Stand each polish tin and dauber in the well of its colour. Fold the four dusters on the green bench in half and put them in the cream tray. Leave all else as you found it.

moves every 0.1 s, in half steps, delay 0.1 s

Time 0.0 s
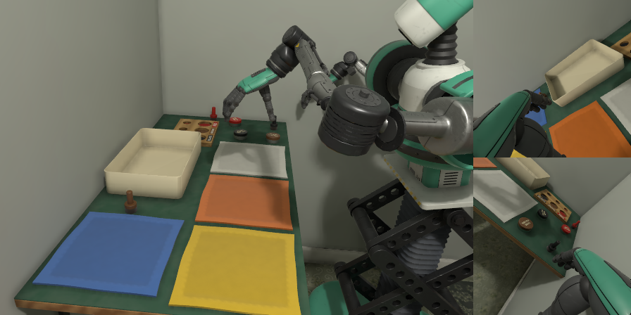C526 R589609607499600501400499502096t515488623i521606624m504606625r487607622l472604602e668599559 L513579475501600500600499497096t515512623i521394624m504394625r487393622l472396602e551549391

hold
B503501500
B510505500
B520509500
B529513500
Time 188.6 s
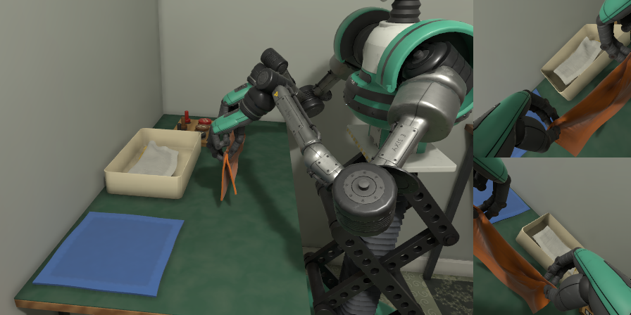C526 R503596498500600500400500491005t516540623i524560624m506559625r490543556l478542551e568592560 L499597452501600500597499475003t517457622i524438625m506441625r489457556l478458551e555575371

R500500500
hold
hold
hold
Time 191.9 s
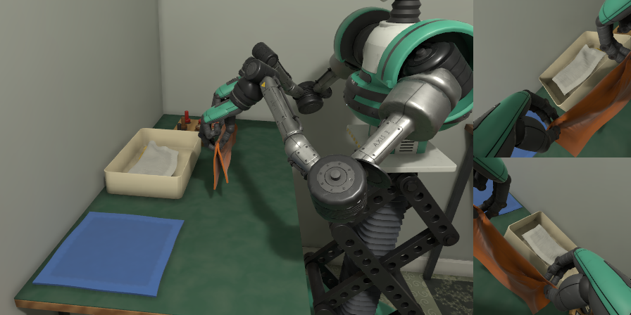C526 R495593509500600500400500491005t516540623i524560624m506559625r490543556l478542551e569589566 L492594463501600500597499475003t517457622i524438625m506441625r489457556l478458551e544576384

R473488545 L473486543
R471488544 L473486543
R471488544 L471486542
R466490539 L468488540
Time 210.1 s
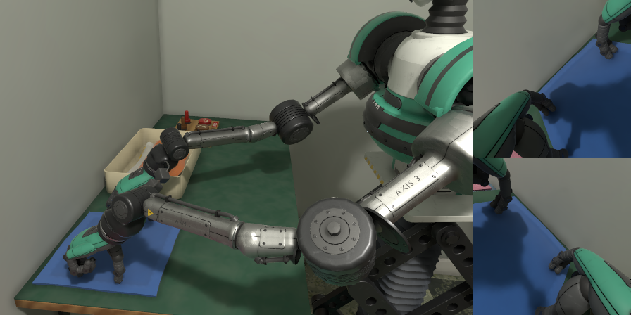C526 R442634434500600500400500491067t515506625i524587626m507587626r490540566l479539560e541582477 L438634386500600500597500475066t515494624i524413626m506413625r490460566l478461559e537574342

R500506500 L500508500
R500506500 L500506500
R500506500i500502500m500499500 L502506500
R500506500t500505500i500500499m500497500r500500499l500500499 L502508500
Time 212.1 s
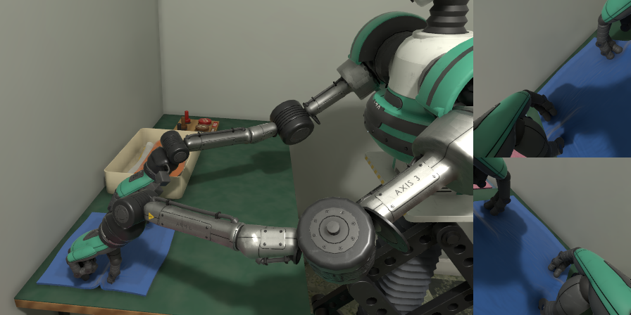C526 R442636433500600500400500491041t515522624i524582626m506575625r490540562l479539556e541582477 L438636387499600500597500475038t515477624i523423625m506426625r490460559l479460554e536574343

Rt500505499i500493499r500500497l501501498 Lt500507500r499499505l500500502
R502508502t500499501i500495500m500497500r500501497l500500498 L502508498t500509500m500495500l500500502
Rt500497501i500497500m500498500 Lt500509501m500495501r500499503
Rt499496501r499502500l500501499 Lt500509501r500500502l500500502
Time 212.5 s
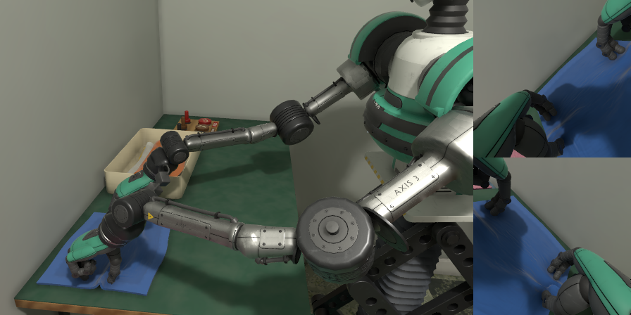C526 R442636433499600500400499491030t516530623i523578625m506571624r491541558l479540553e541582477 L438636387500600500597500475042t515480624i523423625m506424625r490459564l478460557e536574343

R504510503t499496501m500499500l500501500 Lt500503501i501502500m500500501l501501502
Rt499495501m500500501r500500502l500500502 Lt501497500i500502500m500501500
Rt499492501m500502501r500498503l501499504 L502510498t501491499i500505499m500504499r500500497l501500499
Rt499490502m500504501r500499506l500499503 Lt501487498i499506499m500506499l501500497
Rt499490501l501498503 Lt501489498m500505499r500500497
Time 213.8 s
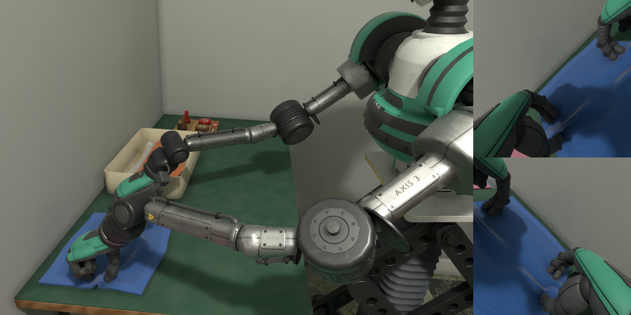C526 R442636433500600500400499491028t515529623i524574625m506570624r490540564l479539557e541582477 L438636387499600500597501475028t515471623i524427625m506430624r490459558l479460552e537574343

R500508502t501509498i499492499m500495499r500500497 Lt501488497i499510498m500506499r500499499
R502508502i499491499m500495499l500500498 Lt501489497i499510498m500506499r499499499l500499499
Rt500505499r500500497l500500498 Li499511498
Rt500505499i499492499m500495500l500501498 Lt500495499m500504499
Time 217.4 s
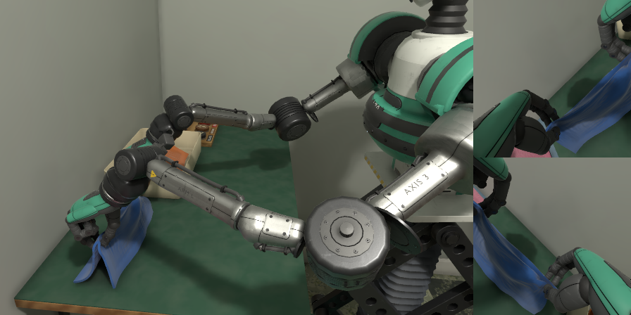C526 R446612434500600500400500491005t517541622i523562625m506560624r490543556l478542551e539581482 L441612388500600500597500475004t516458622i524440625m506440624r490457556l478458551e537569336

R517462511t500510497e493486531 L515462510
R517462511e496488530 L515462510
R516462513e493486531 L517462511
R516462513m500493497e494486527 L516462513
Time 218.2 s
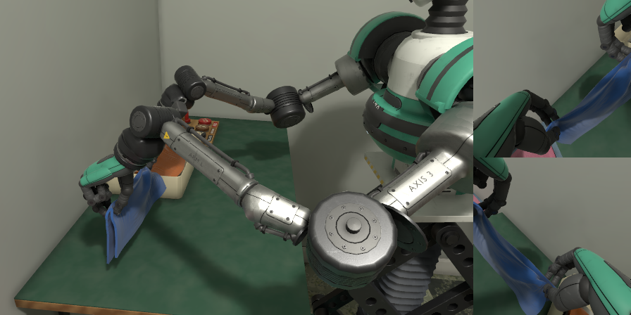C526 R452597439500600500400500491005t517541622i524562625m506560625r490543556l478542551e538576492 L448597392500600499597500475004t516458622i524440625m506440624r490457556l478458551e536566334

R516464513 L516464513
R515466510 L515466510
R513472508 L513472510
R509480505 L509478507
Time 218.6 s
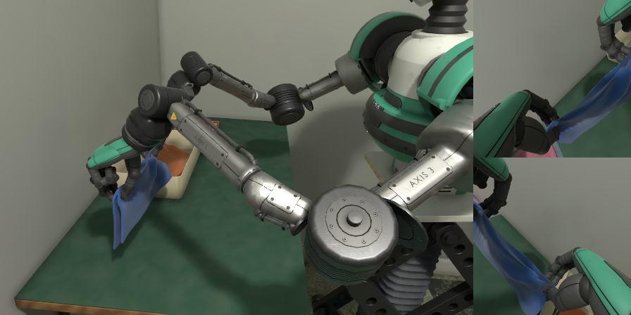C526 R455590441500600500400500491005t517541622i524562625m506560625r490543556l478542551e538575495 L451590395500600499597500475004t516459622i524440625m506440624r490457556l478458551e535564333

R506486503 L505486505
L504494503
L502498500
hold
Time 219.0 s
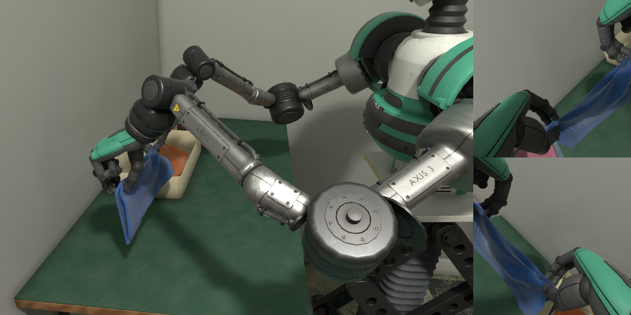C526 R456588442500600500400500491005t517541622i524562625m506560625r490543556l478542551e538575495 L451589395500600499597500475004t516459622i524440625m506440624r490457556l478458551e535563333

R500498500500502500500
hold
hold
hold
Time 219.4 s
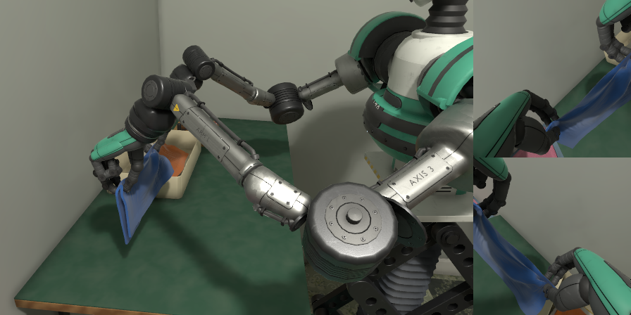C526 R456588442500600500400500492005t517541622i524562625m506560625r490543556l478542551e538575495 L451589395500600499597500475004t516459622i524440625m506440624r490457556l478458551e535563333

hold
hold
hold
hold
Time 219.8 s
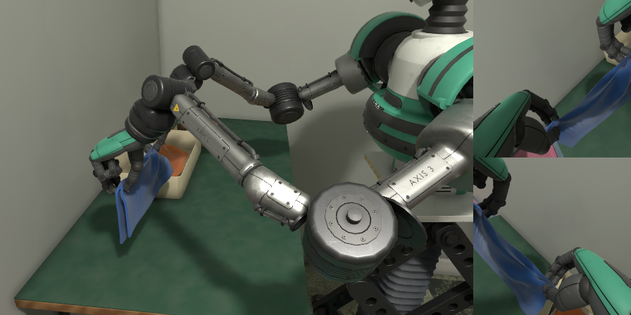C526 R456588442500600500400500492005t517541622i524562625m506560625r490543556l478542551e538575495 L451589395500600499597500475004t516459622i524440625m506440624r490457556l478458551e535563333

hold
hold
hold
hold
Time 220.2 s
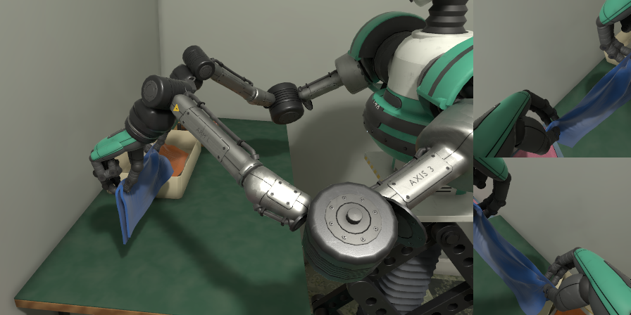C526 R456588442500600500400500492005t517541622i524562625m506560625r490543556l478542551e538575495 L451589395500600499597500475004t516459622i524440625m506440624r490457556l478458551e535563333

hold
hold
hold
hold
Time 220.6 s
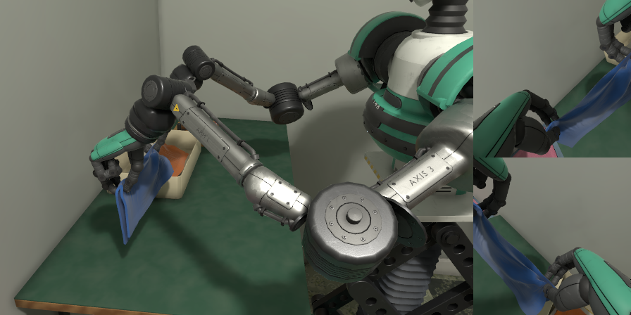C526 R456588442500600500400500492005t517541622i524562625m506560625r490543556l478542551e538575495 L451589395500600499597500475004t516459622i524440625m506440624r490457556l478458551e535563333

hold
hold
hold
hold
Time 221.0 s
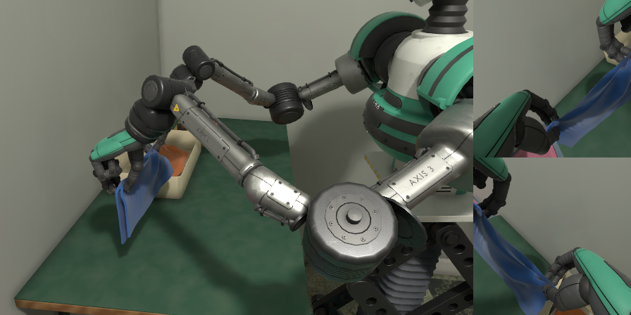C526 R456588442500600500400500492005t517541622i524562625m506560625r490543556l478542551e538575495 L451589395500600499597500475004t516459622i524440625m506440624r490457556l478458551e535563333

hold
hold
hold
hold
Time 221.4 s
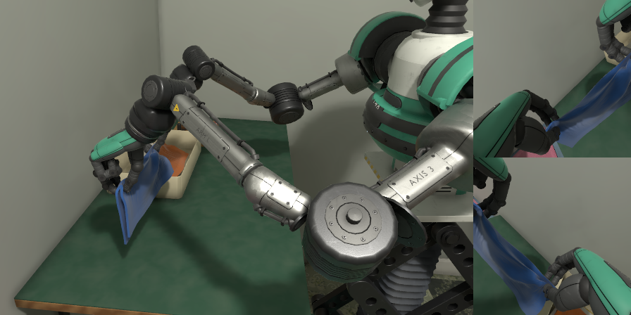C526 R456588442500600500400500492005t517541622i524562625m506560625r490543556l478542551e538575495 L451589395500600499597500475004t516459622i524440625m506440624r490457556l478458551e535563333

hold
hold
hold
hold
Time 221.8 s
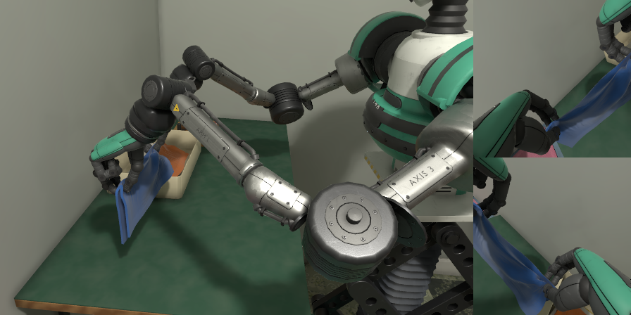C526 R456588442500600500400500492005t517541622i524562625m506560625r490543556l478542551e538575495 L451589395500600499597500475004t516459622i524440625m506440624r490457556l478458551e535563333

hold
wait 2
B500498500
B500491500
B500479500
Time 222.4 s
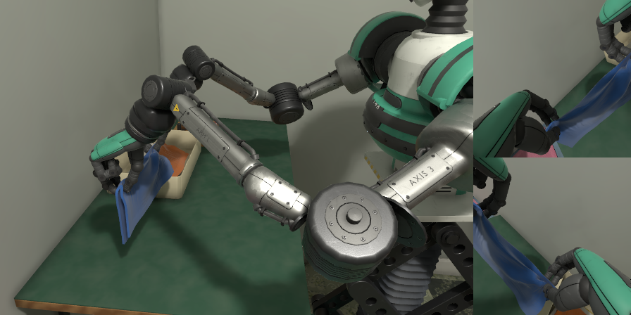C526 R456588442500600501400500492005t517541622i524562625m506560625r490543556l478542551e538575496 L451589396500600500597500475004t516459622i524440625m506440624r490457556l478458551e535563334

R501500506 B499467501
B499456501
B499447501
B499442501
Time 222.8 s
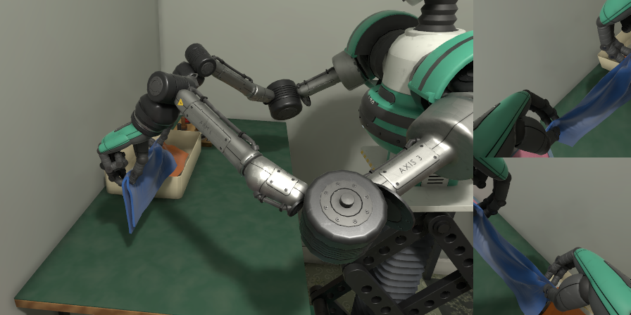C526 R456588456500600501400500491005t517541622i524562625m506560625r490543556l478542551e538575512 L452589409500600500597500475004t516459622i524440625m506440624r490457556l478458551e536563351

B499441501
B499442501
B499446501
B499453501
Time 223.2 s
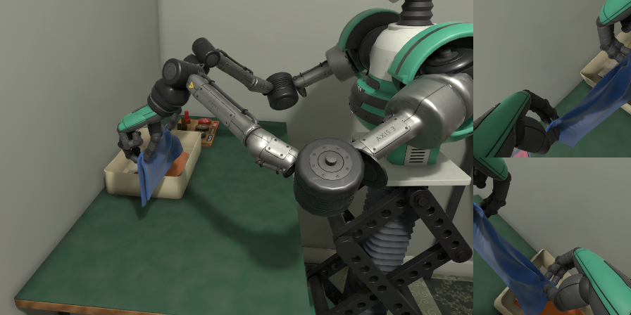C526 R457588480500600500400500491005t517541622i524562625m506560625r490543556l478542551e539575536 L453589434500600499597500475004t516459622i524440625m506440624r490457556l478458551e537563374

B499463501
B500474501
B500487500
hold
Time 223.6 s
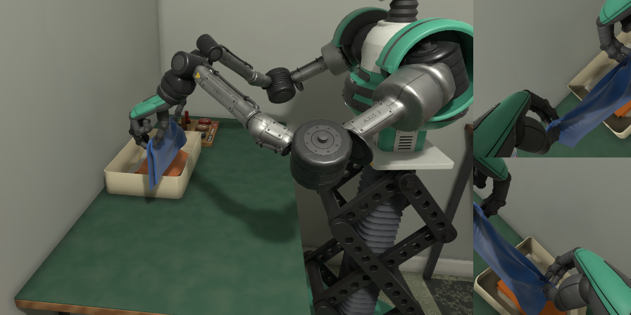C526 R458588494500600500400500491005t517541622i524562625m506560625r490543556l478542551e539575548 L454588448500600499597500475004t516459622i524440625m506440624r490457556l478458551e538563386

hold
L501500494502500500500
hold
hold
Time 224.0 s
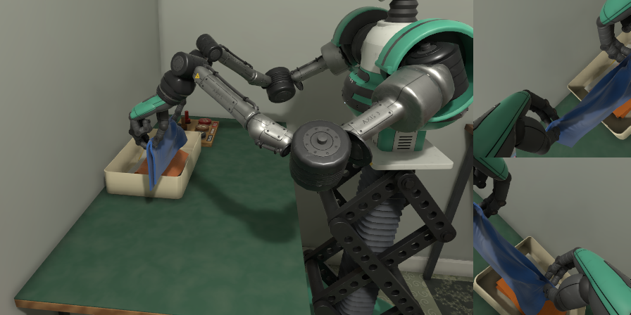C526 R458588493500600501400500491005t517541622i524562625m506560625r490543556l478542551e539575547 L454589447500600500597500475004t516459622i524440625m506440624r490457556l478458551e538563385

hold
hold
hold
hold
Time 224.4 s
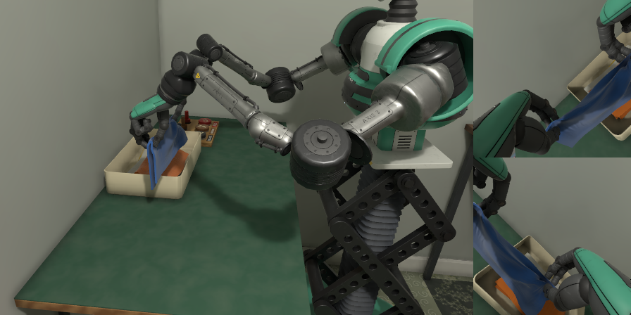C526 R458588494500600500400500491005t517541622i524562625m506560625r490543556l478542551e539575547 L454589447500600500597500475004t516459622i524440625m506440624r490457556l478458551e538563385

hold
hold
hold
hold
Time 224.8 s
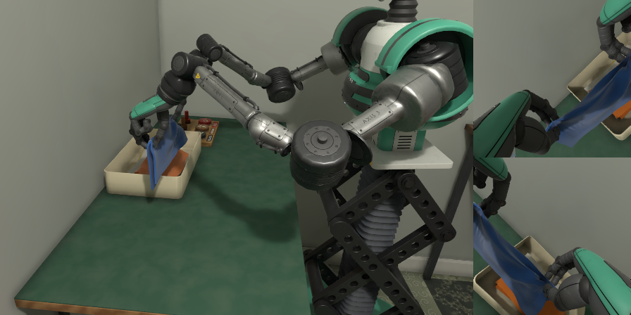C526 R458588494500600500400500491005t517541622i524562625m506560625r490543556l478542551e539575547 L454589447500600500597500475004t516459622i524440625m506440624r490457556l478458551e538563385

R501498504 L501500504
R502498512 L502500512
R502500527 L502498527
R503500537 L503498537
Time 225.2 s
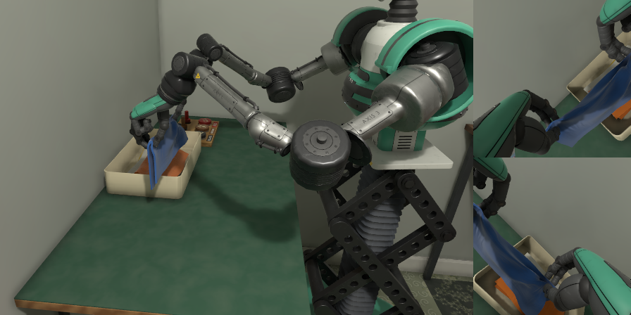C526 R458588495500600500400500491005t517541622i524562625m506560625r490543556l478542551e540575549 L454589449500600500597500475004t516459622i524440625m506440624r490457556l478458551e537563387

R503500547 L505498547
R505500551 L505500549
R504500553 L506498553
R504500553 L506498553
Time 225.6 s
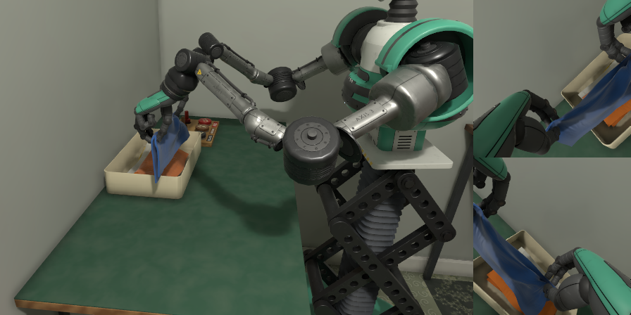C526 R459588505500600500400500491005t517541622i524562625m506560625r490543556l478542551e543576555 L455589458500600500597500475004t516459622i524440625m506440624r490457556l478458551e534564393

R504500553 L504498553
R505500551500498500500 L504500553500498500500
R504500553 L504500553
R504500553 L506500552
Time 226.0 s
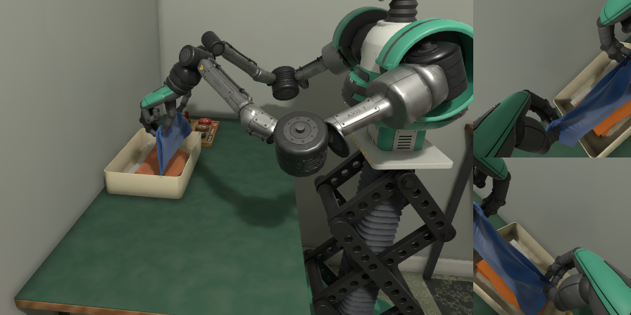C526 R459588515500600501400500490005t517541622i524562625m506560625r490543556l478542551e547576562 L456589469500600500597500476004t516459622i524440625m506440624r490457556l478458551e531564401

R505504551 L505504551
R505512549500500498500 L505512549
R504526543 L504524543
R503536533 L504534531
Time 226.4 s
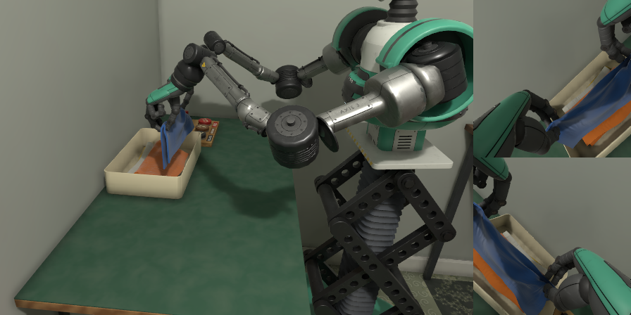C526 R460590526500600501400500490005t517541622i524562625m506560625r490543556l478542551e551577567 L456590479500600500597500476004t516459622i524440625m506440624r490457556l478458551e530564408

R506540517 L504540517e503510507
R503536505 L505538507
R502528500 L502528500
R502518500 L502518498
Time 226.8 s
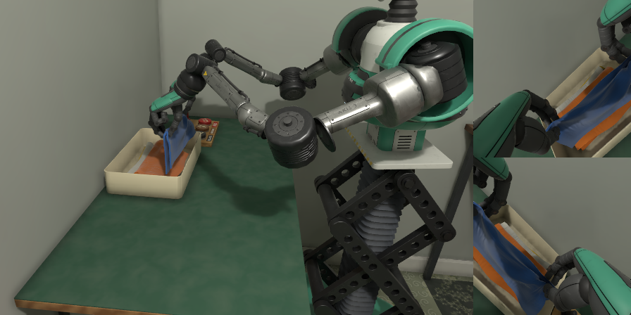C526 R460598529500600501400500490005t517541622i524562625m506560625r490543556l478542551e554579568 L457598483500600499597500476004t516459622i524440625m506440624r490457556l478458551e531567409

hold
hold
R500500500
hold
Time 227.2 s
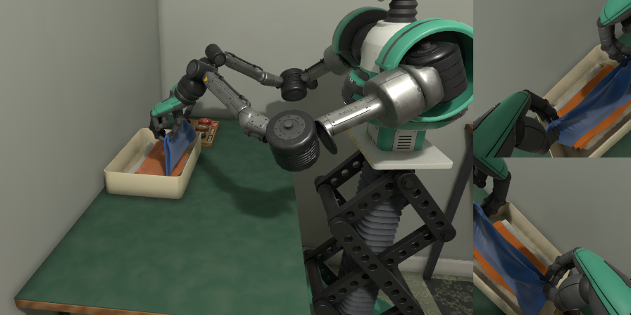C526 R461599529500600501400500490005t517541622i524562625m506560625r490543556l478542551e555580568 L457600483500600500597500476004t516459622i524440625m506440624r490457556l478458551e531567409

hold
hold
hold
hold
hold
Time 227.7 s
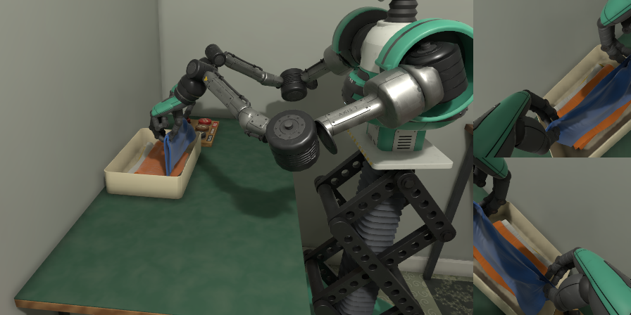C526 R461599529500600501400500490005t517541622i524562625m506560625r490543556l478542551e555580568 L457600483500600500597500476004t516459622i524440625m506440624r490457556l478458551e531567409

hold
R500500500 L500502500
R498504500 L498504502
R496510499 L496510501
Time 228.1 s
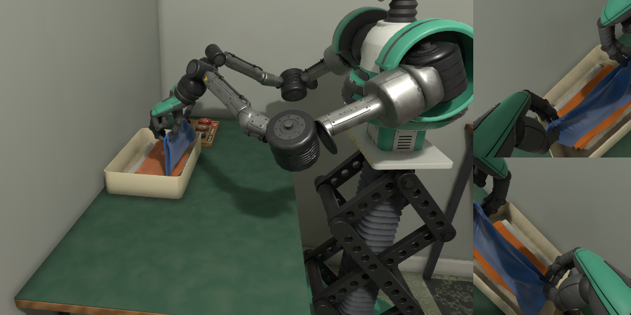C526 R461600529500600501400500490005t517541622i524562625m506560625r490543556l478542551e555580568 L457600483500600500597500476004t516459622i524440625m506440624r490457556l478458551e531567409

R494516499 L496514501
R494520499 L494518499
R492522501 L492518499
R492522501 L492520499
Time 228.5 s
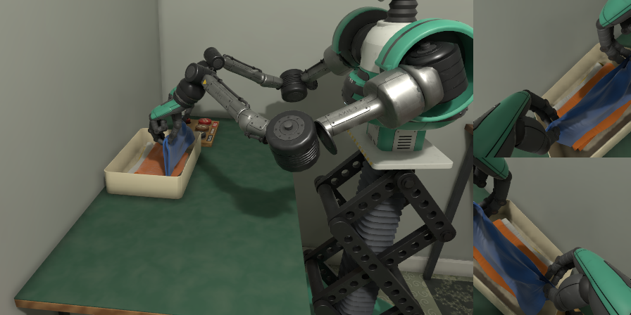C526 R459603529500600501400500490005t517541622i524562625m506560625r490543556l478542551e555581567 L456603483500600500597500476004t516459622i524440625m506440624r490457556l478458551e531568410

R492520501 L492520501
R488520500500498502500 L488518500
R484516500 L486516502
R482512501 L482512501
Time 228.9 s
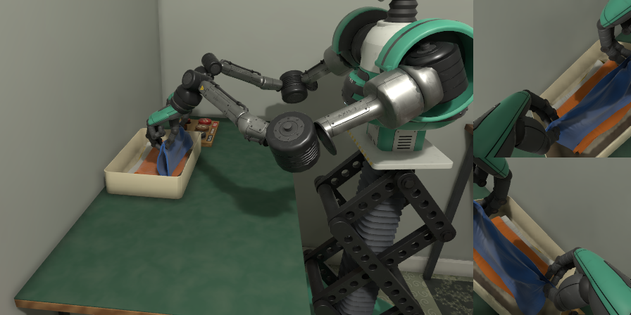C526 R457607529500600501401500490005t517541622i524562625m506560625r490543556l478542551e554581566 L453607483500600500597500476004t516459622i524440625m506440624r490457556l478458551e531569412

R480506501 L479506503502500502500
R478504501500500502500 L476504500
R476502500 L476504500
R477504503 L477504503500500502500
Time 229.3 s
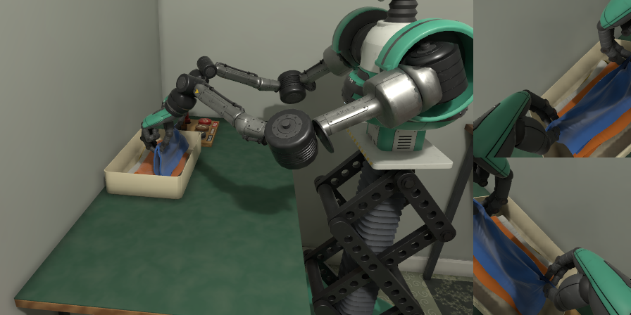C526 R452609529499600500401499490005t517541622i524562625m506560625r490543556l478542551e552580564 L449609483499600500597501476004t516459622i524440625m506440624r490457556l478458551e530568415

R477506503500500502500 L477504503
R478506501501500504500 L477508503499500504500
R480508501 L479510503
R479510503499500504500 L480510501499500504500
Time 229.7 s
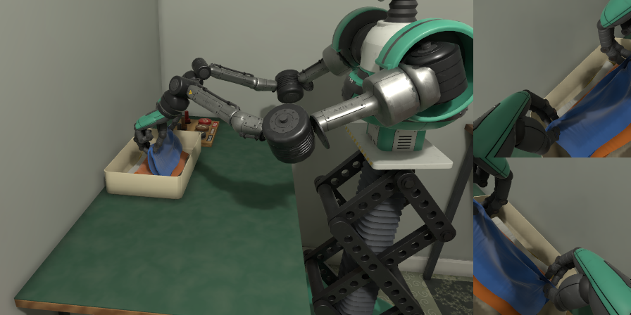C526 R448611530498600501401498490005t517541622i524562625m506560625r490543556l478542551e549580562 L444610484498600500597502476004t516458622i524440625m506440625r490457556l478458551e530566418

R479510503499500504500 L480510501501500504500
R480512501501500504500 L480512501501500504500
R482512501501500504500 L482514501501500504500
R482514501501500506500 L484514502499500504500
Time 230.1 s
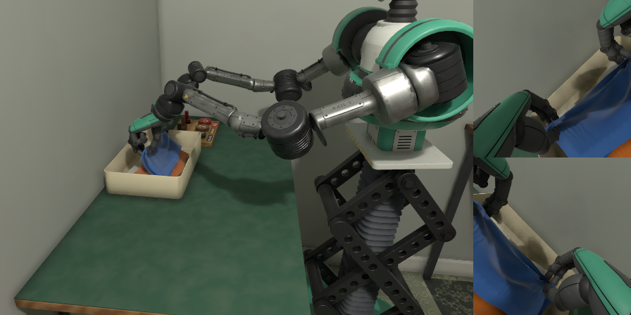C526 R443613530496600501401496490005t517541622i524562625m506560625r490543556l478542551e548579560 L440613484496600500597504476004t516458622i524440625m506440625r490457556l478458551e529566421

R484516502 L484516502499500506500
R486518500499500506500 L484516500
R486518500499500506500 L486518502501500506500
R488518500501500506500 L488516502501500506500
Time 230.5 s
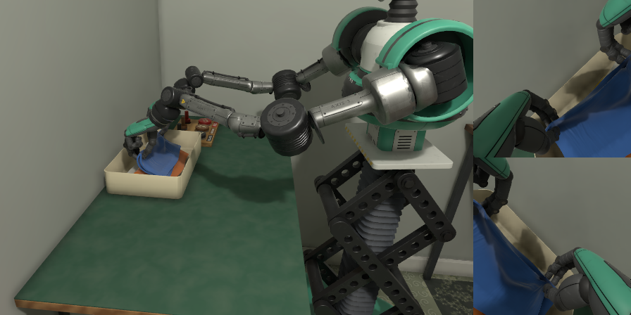C526 R440617530492600500401492490005t517541622i524562625m506560625r490543556l478542551e547580558 L436616484493600500597507476004t516458622i524440625m506440625r490457556l478458551e529566424

R490514501 L492516501501500506500
R494510501501500504500 L494512499
R498506500 L498508500
hold
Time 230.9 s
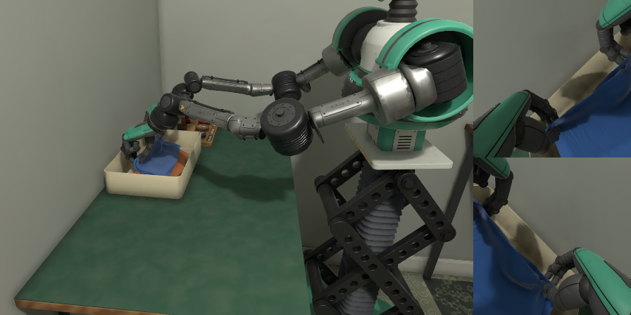C526 R438619530489599501401489490005t517542622i524562625m506560625r490543556l478542551e547580557 L434619484489599501596511476004t516458622i524440625m506440625r490457556l478458551e530566425

R500500500
hold
L500500500
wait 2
Rt499503498i499497499m500497498r500499502l500499501 Lt500497499i499503499m500503498r500501502l500501501
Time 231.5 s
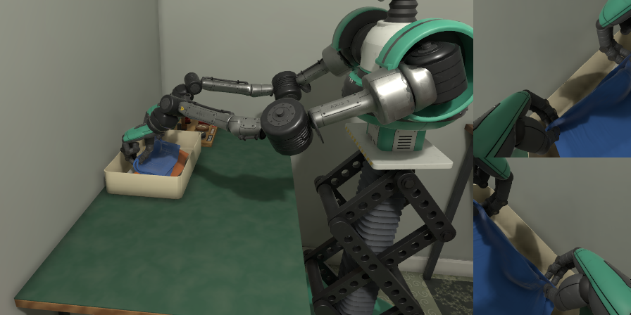C526 R438620530489599501401489490005t517541622i524562625m506560625r490543556l478541551e547580557 L434619484489599501596511476004t516458622i523440625m506440625r490457556l478458551e530566425

Rt498492501i500503500m500504500r500499504l501499503 Lt499509502i500496500m500496500r500501504l501502505
Rt498484502i500507500m500509500r500497507l501498507 Lt499516503i500492501m500491501r501504507
Rt498484502i500507501m500510501r500498507l500499505 Lt499517503i501491501m500491501r500502507l501501507
Rm500506501r500499505 Lt500510501i500495500
Rt500496500l500500502 Lr500499503l500500502
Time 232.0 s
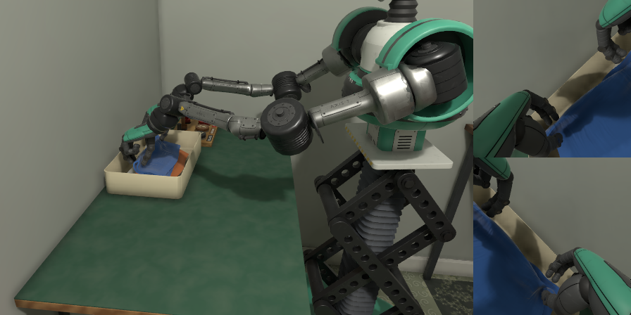C526 R438620530489599501401489490028t515526624i523569625m506569625r490540564l478539557e547580557 L434619485489599501596511476028t515474625i524431626m506431625r490460564l479461558e530566425

Rr500500502l501499502 Ll500500501
Rl501500502 Lr500500501
Lm500501500
Rl500500501
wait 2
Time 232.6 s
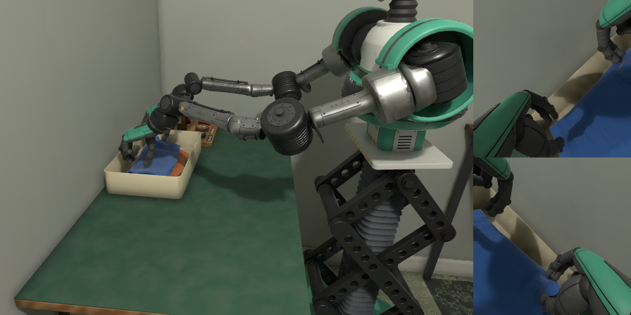C526 R438620530489599501401489490031t515524624i523569626m506570626r490540566l479539560e547580557 L434619484489599501596511476030t515476624i523431625m506431625r490460566l479461560e530566425

hold
R500498500500500502500 L500498500500500502500
R498498500499500506500 L498498500501500506500i500499500m500499500
R496498501501500510500 L496498499501500510500
R494498501502500514500i500501500m500501500 L494498499502500514500t500501500
R494496501501500518500 L492496501501500518500
